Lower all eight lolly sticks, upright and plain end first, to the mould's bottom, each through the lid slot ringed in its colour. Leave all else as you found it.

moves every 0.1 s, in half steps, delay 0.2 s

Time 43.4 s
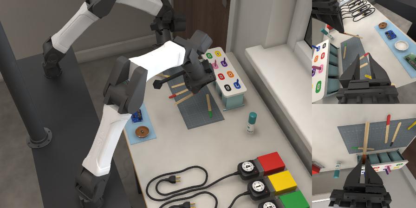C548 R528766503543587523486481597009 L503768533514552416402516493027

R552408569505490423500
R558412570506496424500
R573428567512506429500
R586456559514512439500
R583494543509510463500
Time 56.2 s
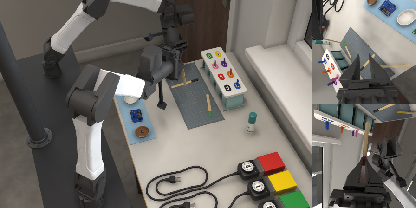C548 R518748516562522576422504562009 L507770531517579441416543533027

R591480524507568507500 L512524541565516472500
R597486525509564504500 L514524545564516474500
R594498522508550502500 L514522543559512477500
R577510521 L513516539548508483500
R557516509500510500500 L509510528533506488500
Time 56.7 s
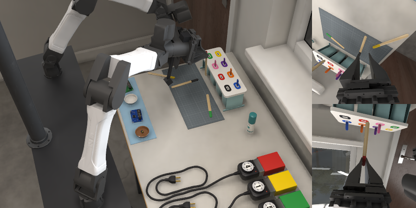C548 R540742522591525534466495594009 L510776541532593483432535565027

R535514501 L504502513517504495500
L501498504507502497500
L500494498
hold
R507512497
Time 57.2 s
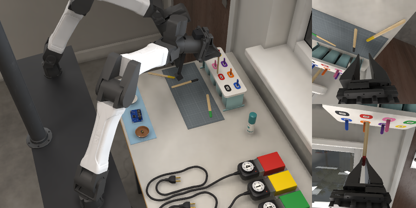C548 R549744524593524528473494596009 L511779546537593500436526572027

R517526495498500502500
R521534496
R517536495
R513528498500500502500
R510522502
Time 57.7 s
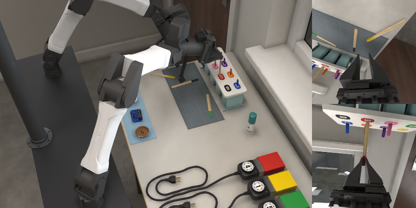C548 R552747523593525528473494596009 L511779545537593500436526572027

R508526502
R508530502
R506528499
hold
hold
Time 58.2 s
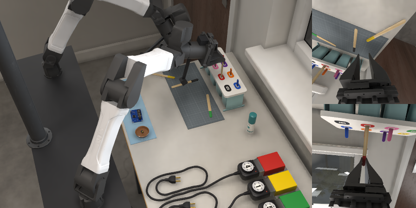C548 R553751524593525528473494596009 L511779545537593500436526572027

hold
R500522498500502500500
R496542497502504500500
R499560494
R501568496
R501568496
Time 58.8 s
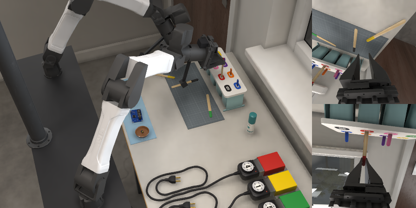C548 R553755524593525528473493596009 L511779545537593500436526572027

R501562496
R496548499
R498538500
R501528496
R500520498498502500518
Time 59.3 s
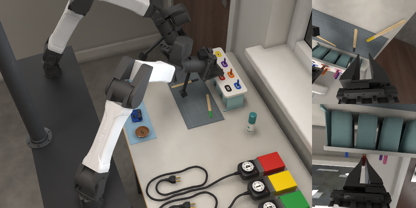C548 R553767524593525527474493596009 L511779545537593500436526572027

R499512496
R499508494
hold
hold
R498508498
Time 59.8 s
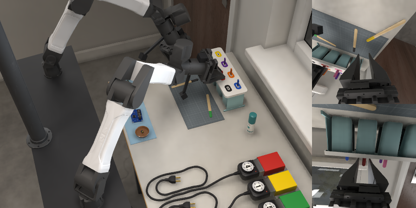C548 R553769524593525527474493596027 L511779545537593500436526572027

R498508498
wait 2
R475484491
R455464481495496503500 L502496498502502498500
R453452458487478516500 L512504488511510496500
R469448439480456529500 L525512476519520496500
R476452422482442541500 L538524462530530494500
R481460407489440547500 L545534458538536495500
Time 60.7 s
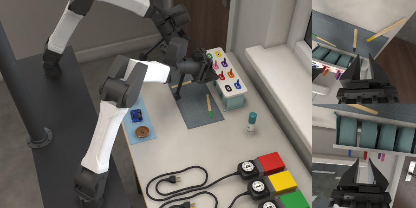C548 R546764519589533533467497594027 L512779544538592502439524575027

R481472411496450542500 L535538464535532497500
R479482427500462533500 L525534476529524499500
R482492456500478520500 L512522490516514499500
R492496478500492510500
L505502497502502498500
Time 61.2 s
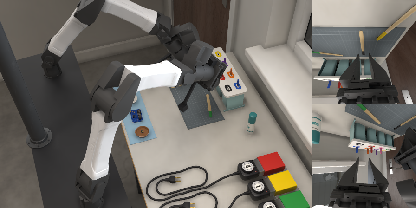C548 R543756501556557560434486574027 L519786537542589515459504591027

hold
L502506500
L500516500
L499526496
L498532500
L498532502502500500496
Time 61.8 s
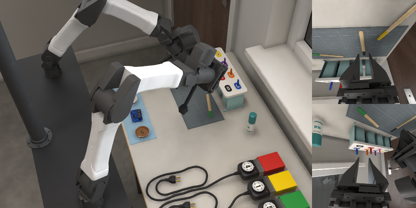C548 R542757500554559561434485573027 L520787537543589516460503592027

L498530500
L498528500502500500496
L496526499
L496524499500500502496
L498518500
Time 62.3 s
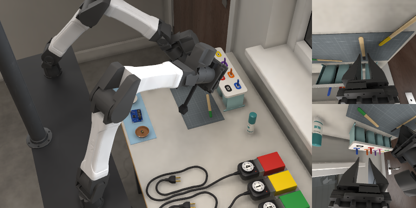C548 R543757500554559561434485573027 L520792537544588516460503592019

L496516497500502502496
L497516495
L495518495500502502497
hold
L494518497
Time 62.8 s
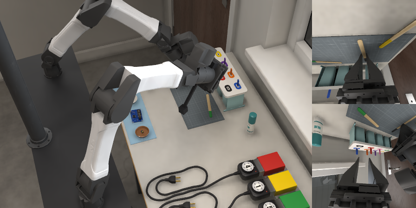C548 R543757500554559561434485573027 L520793537545588516460503592011

L493518497
L492516498499500504497
hold
hold
L489496496499496504500
L483476493501486504500
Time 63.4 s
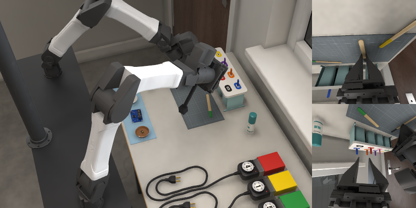C548 R543757500554559561434485573027 L520793537545588517460503592009

L464466485503468505500
L452462476504448501500
L439464468505438497500
L431474466505432495500
L427490468505432497500
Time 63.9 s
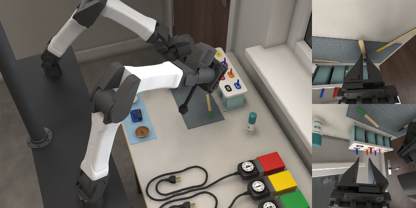C548 R543757500554559561434485573027 L512789534537589528439500579009

L426504472502434498500
L443516479500444498500
L463520489501458496500
L485520495501476496500
L492524498
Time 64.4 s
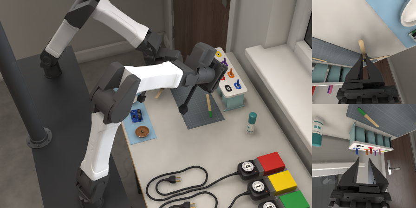C548 R543757500554559561434485573027 L497790527520588544408501540009

L494526499
L494526501502500502518
hold
hold
hold
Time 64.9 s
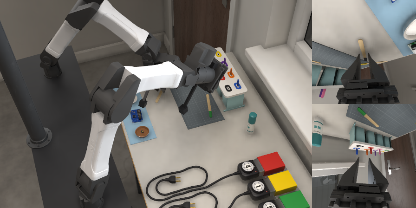C548 R543757500554559561434485573027 L496794527518587545406502533027

L498506500
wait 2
R509494473500502502500 L498484502497500504500
R521494443499506504500 L499466504491500506500
R532496408499512506500 L504460509475498515500
R540498389501516506500 L512464523457494522500
R534500397501514506500 L518470532444492524500
R524500419499510504500 L516480536439492523500
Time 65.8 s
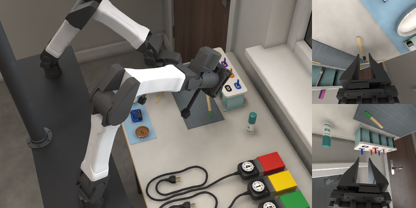C548 R545756493554560559436484575027 L496791527514590542406499534027

R511500455499506504500 L510490532437494522500
R504498478 L507496528437494519500
L506504522448494515500
L506510513461494511500
L504508509477496506500
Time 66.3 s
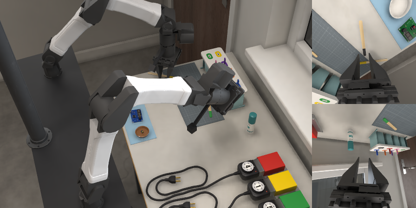C548 R552757475558562554444482581027 L499785534495600493404497529027

hold
L502502502
hold
L500504498
L496516499
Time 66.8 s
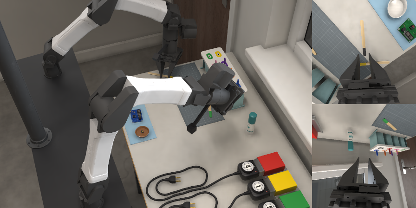C548 R552757475557562553444482581027 L500786536491596475404498527027

L493528505
L492536500
L494532501497500504496
L496528499
L496524499500500502496
L498522500
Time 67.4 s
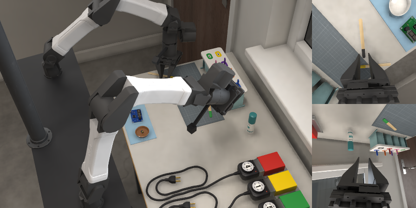C548 R552757475557562553444482581027 L499791536491596475404498527023

L499522504500500500496
hold
L496516499500500502496
hold
L496516499500500502497
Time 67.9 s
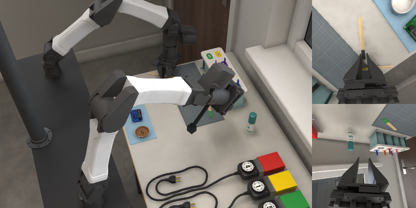C548 R552757475557562553444482581027 L499794536491596474404498527015

hold
hold
L496516501
L496516501502500502497
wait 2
L502492502505506497500
L507464495508514489500
L523442486519528473500
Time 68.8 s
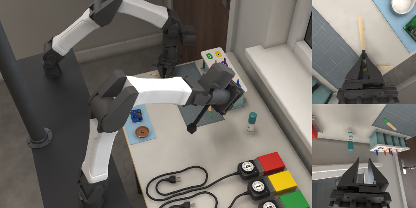C548 R552757475557562553444482581027 L499794536491596474404498527009

L542426473529540457500
L552420463535548448500
L555422460535550446500
L555430460538550448500
L557434458540546449500
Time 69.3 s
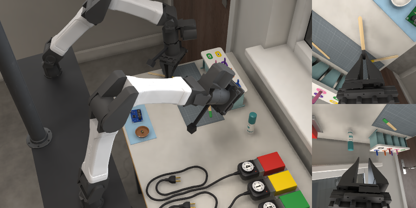C548 R552757475557562553444482581027 L505783532508599490414512550009

L560434454542542449500
L567428450545540446500
L573420447547536444500
L578416444548532440500
L583410441547524438500
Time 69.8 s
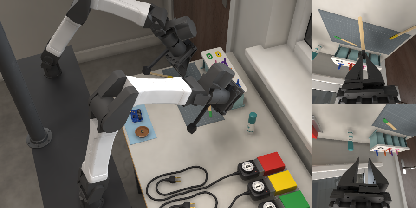C548 R552757475557562553444482581027 L519768522549587511446520582009

L589410440543518435500
L598412444537508434500
L602430456530500439500
L591470483520498461500
L573504504
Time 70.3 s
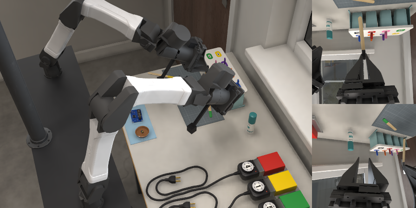C548 R552757475557562553444482581027 L540747508586544524470508595009

L543516508503500496500
hold
hold
hold
L508512510
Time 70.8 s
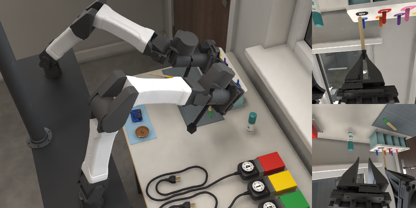C548 R552757475557562553444482581027 L554745507592527528470506595009

L513526519500500498500
L513530519
L510530512
L509526506
L507524503
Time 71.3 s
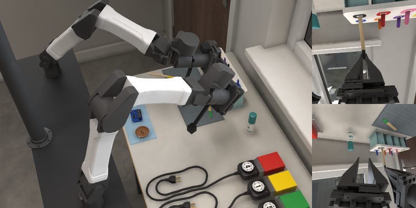C548 R552757475557562553444482581027 L556748510593526528470506595009

L505528505
L505530505
hold
hold
hold
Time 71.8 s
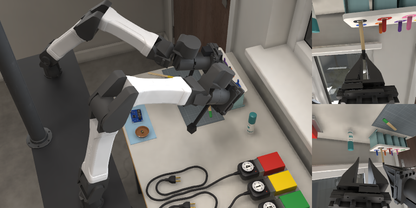C548 R552757475557562553444482581027 L557752510593526527470506595009

L500526502502498502500
L498546498501498504500
L499564504
L499570504
L500570502
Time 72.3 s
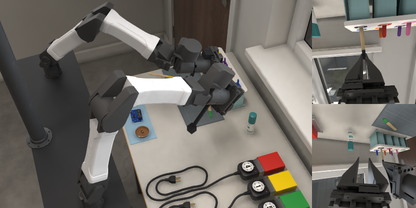C548 R552757475557562553444482581027 L557756509592527528470506595009

L500564502502498502500
L499552504
L497540504
L498528502
L497522504502498502518
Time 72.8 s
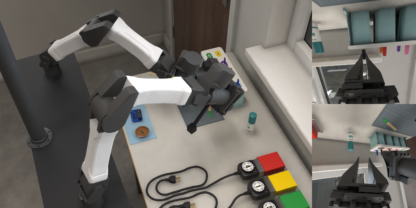C548 R552757475557562553444482581027 L557768509592527528469506595009

L496514499
L497510504
hold
L498510502
hold
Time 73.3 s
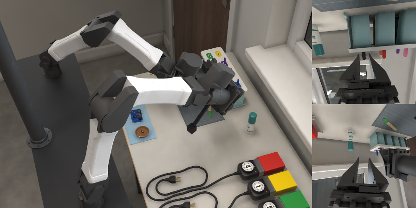C548 R552757475557562553444482581027 L557769509592527528469506595027

hold
L476486495
L452466493503502505500
L420466513512512523500
L401476540520524543500
L387496560522534553500
L383516577518536556500
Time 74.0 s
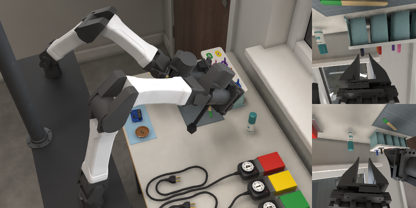C548 R552757475557562553444482581027 L549767510591532527471501596027

L381532589511532557500
L378540593506528556500
L379542591498526553500
L381540589491524547500
L386542586484522542500
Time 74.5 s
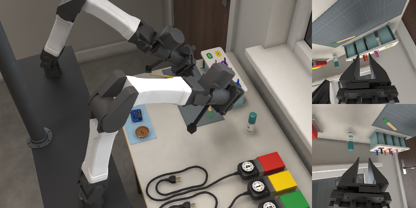C548 R552757475557562553444482581027 L524770528574566511501482598027

L393548581481520537500
L419554560480518529500
L448552537482516519500
L476534518488510510500
L489520506493506505500
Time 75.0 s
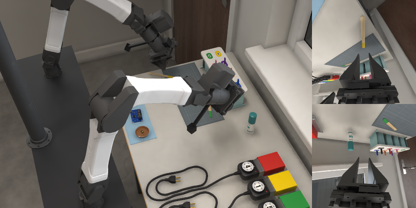C548 R552757475557562553444482581027 L499782547548587492523497597027

hold
L494508499
L494510501
L494522499
L494532497500502502500
